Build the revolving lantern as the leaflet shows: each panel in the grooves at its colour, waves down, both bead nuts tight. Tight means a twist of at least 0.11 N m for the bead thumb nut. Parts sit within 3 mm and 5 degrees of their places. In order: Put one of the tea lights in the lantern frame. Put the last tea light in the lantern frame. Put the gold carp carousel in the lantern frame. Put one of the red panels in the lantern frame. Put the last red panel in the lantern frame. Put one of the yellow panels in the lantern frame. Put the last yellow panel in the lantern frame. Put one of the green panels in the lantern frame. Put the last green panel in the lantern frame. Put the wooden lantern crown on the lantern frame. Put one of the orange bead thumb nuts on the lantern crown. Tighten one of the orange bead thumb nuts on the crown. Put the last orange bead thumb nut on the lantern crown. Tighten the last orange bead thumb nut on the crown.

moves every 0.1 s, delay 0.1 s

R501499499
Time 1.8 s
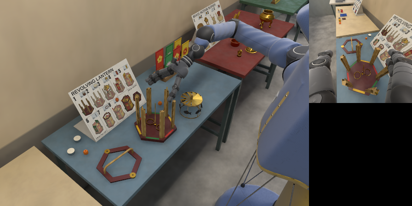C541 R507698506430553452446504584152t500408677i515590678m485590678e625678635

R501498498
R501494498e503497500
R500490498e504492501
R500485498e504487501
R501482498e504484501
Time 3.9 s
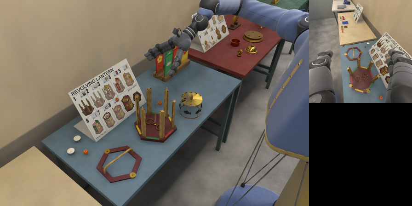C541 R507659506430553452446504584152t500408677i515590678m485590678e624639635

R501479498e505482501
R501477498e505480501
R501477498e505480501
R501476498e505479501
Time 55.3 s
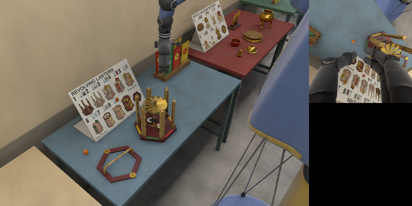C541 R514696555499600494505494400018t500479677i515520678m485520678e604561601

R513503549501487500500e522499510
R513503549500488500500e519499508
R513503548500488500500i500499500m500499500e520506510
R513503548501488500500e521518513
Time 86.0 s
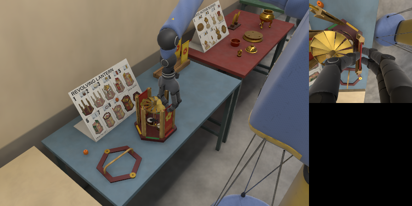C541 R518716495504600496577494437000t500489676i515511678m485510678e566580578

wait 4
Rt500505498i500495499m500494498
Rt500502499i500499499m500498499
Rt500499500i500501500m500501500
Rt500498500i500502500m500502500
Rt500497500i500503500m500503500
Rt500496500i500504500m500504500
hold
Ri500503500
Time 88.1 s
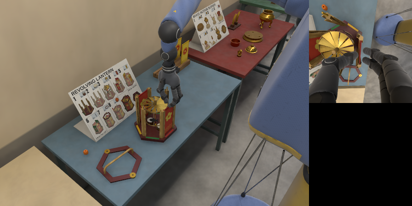C541 R518703496504600496577495437012t500482677i515516678m485516678e570571580

R506460527
R509473540500500499500
R511488548
R511498551e536497525
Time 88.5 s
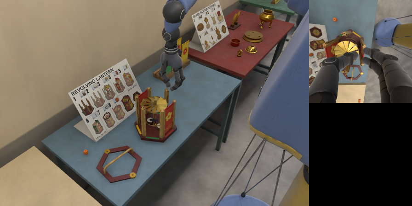C541 R522691513504600496577494437012t500482677i515516678m485516678e585561590

R511502551e535499523
R511503550e535501522
R511503550e535501520
R512502551e534502518
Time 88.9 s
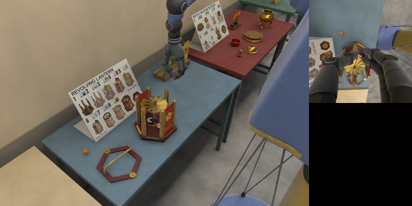C541 R527693536504600495577494437012t500482677i515516678m485516678e601560600

R512503551e533503517
R511503551e532502515
R511503551501500499500
R511502551
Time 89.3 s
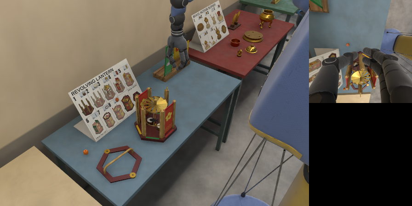C541 R532694560505600495577493437012t500482677i515516678m485516678e615561607

R511503550
R511503550e525503509
R511503550e522501507
R512502551e521503507
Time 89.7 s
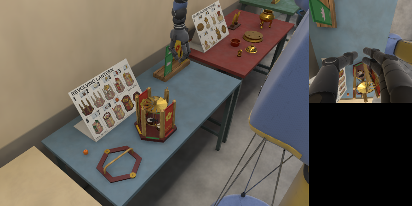C541 R537696583505600495577493437012t500482677i515516678m485516678e627562611

R512503551e518505506
R511503550e516505505
R511503551i500501500m500501500e516511506
R511502551e514513506
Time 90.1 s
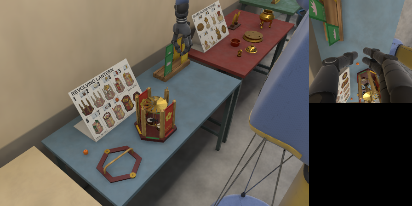C541 R542698607506600495577493437012t500482677i515516678m485516678e635564613

R512503550e509509504
R511503550
R511502551e505515504
R512502551e505522505
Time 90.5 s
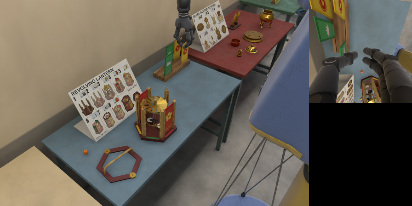C541 R547700630506600495577492437013t500482677i515517678m485517678e640568615

R512503550e500517503
R511503551501501500500e493509500
R511502550e487508499
R510502547e486511499
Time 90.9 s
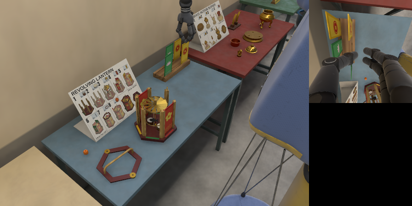C541 R552702654506600494577492436013t500482677i515517678m485517678e639572616

R509504542
R507508530
R504511516
R502511506
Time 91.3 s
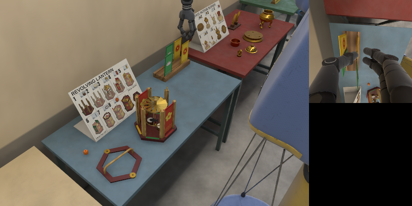C541 R555706668506600494577492436013t500482677i515517678m485517678e635577615

R500507501e492515500
R500504498e496516501
R501502498e495513500
Re494510499
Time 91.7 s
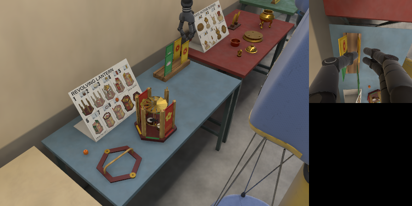C541 R555709669506600495577492436013t500482677i515517678m485517678e636581616

R500499498
R499497498500500500500
hold
hold
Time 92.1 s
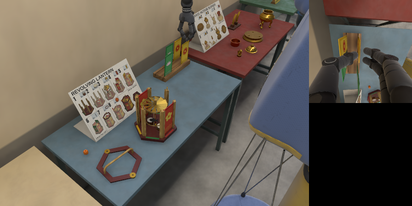C541 R555709669506600495577492436013t500482677i515517678m485517678e635581616

hold
R500505498500499500500
R499513497
R498515497500499500500
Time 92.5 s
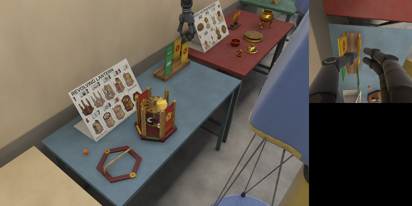C541 R555712668506600495577492437013t500482677i515517678m485517678e634583616

R499513497
R500511498
R501509498
R501505498
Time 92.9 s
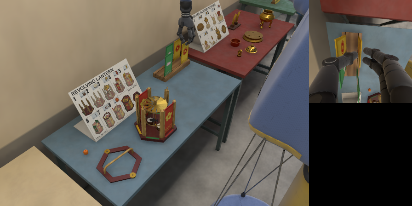C541 R554719668506600495578492438013t500482677i515517678m485517678e633586616

hold
hold
Rt500505500i500496500m500496500
Rt500506500i500495500
Rt500506500i500495500m500495500
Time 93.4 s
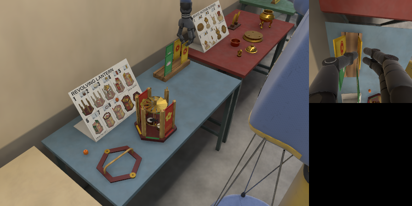C541 R554719668506600495578492438009t500484677i515516678m485516678e633587616

Rt500506500i500495500m500495500
Rt500505500i500495500m500495500
Rt500501500i500498500m500495500
Rt500503498i500498499m500498499
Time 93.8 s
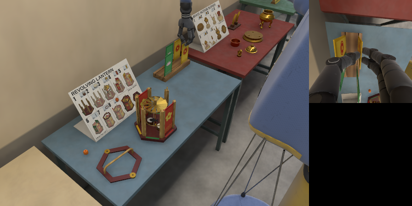C541 R554719668506600495578492437000t500489678i515511679m485511679e633587616

Rt500507496i500495497m500496497
Rt500511495i500493497m500494497
Rt500511495i500493497
R500496498
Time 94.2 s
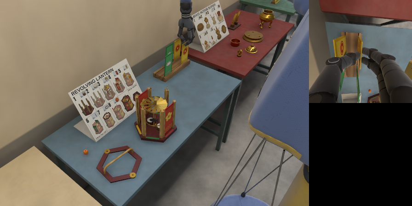C541 R554719668506600495578492438000t500490676i515511678m485511678e633587616

R500488498i500493497m500493497
R500478498
R500466498
R500456496
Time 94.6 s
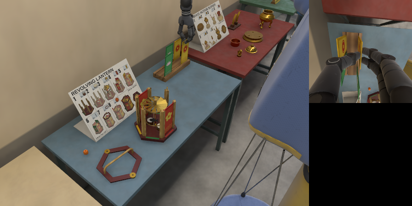C541 R554711668506600495578492437000t500490676i515511678m485511678e635582616

R497450490500499499500
R493450483500497499500
R488456472499495499500
R484465462499493499500
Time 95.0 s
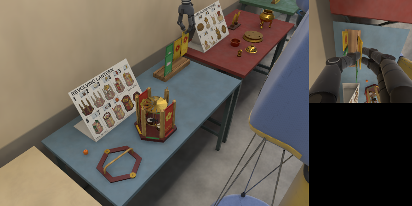C541 R551690661506600496580492441000t500490676i515511678m485511678e638570615

R481476455499492500500e492484496
R479483451498492500500e489489496
R478486450498491499500e487494496
R478489449499491499500e484494495
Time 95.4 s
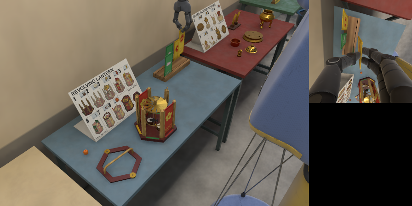C541 R542682641507600496587492452000t500490676i515511678m485511678e636564613

R478489448499491500500
R479488449498491500500
R478487450498491500500e477481489
R478488450499491500500e474479487
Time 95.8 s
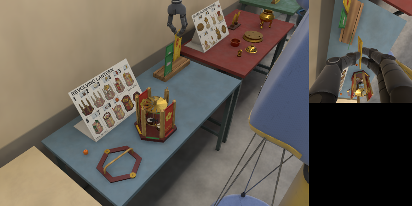C541 R532678619508600496593491465000t500490676i515511678m485511678e629557610

R478488449499491500500e477489490
R479489450498491500500e477495491
R478488450498491500500e476494490
R479488450498492500500e475495489
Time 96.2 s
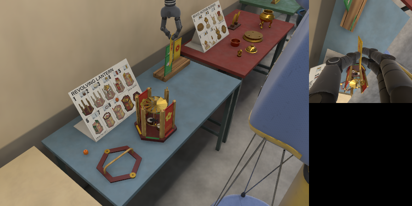C541 R523673597509600496597491478000t500490676i515511678m485511678e619552605

R478488450499492500500e474495488
R478488449499491500500e473495487
R478488449499491500500e472495486
R479488450498491500500e471486480
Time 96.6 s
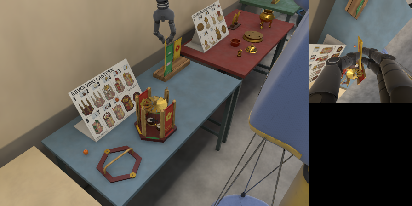C541 R513668575509599496599491491000t500490676i515511678m485511678e607548599

R479488450498491500500e470479475
R479488450499491500500e470484476
R479488450499491500500e471492479
R478488450498491501500e471496479
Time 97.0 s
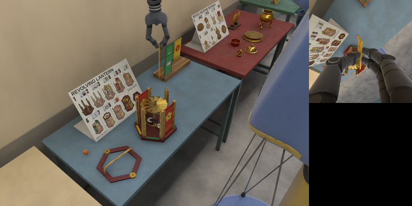C541 R503664553510599496599490506000t500490676i515511678m485511678e594540588

R478489450498491501500e471496477
R479489450499492500500
R479488450499492500500
R478488450499491500500
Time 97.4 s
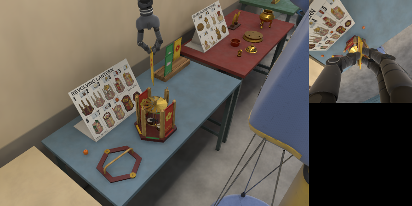C541 R494659532510599495598491519000t500490676i515511678m485511678e581537576

R478489449499491500500
R479491450499491501500
R480498453498492501500e473501472
R483507459499493500500
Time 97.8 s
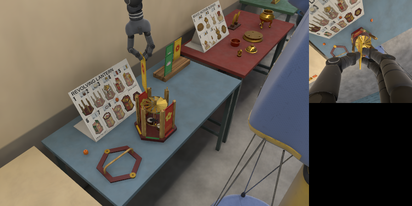C541 R484656510511599495594491532000t500490676i515511678m485511678e568536563

R489515473499495500500
R495519487
R499515496
R501509498500500501500
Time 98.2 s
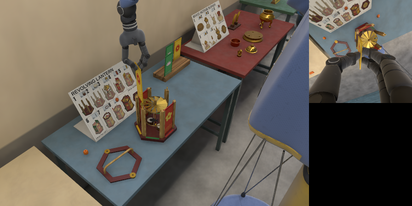C541 R481664503512599495593491536000t500490676i515511678m485511678e562540558

R501505498
R501503497
hold
hold
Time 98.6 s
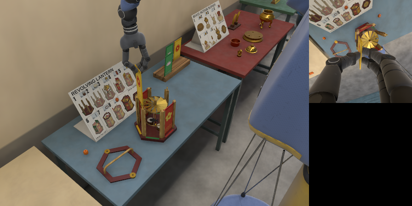C541 R481666502511599495593492537000t500490676i515511678m485511678e561542559

hold
hold
hold
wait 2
R499500499
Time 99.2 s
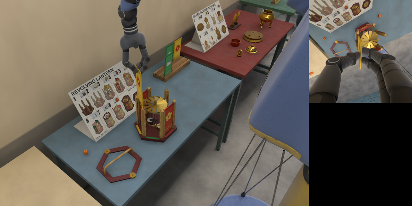C541 R481666503511599495593492536000t500490676i515511678m485511678e561541559

R498501500
R497503500
R497503500
R499504499
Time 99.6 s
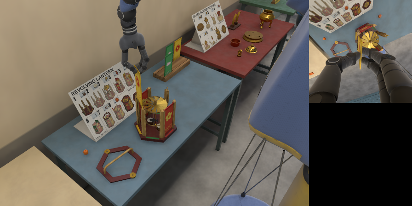C541 R479667503511599495593492536000t500490676i515511678m485511678e560543558

R500503498
R500502500
R499502502
R499503501
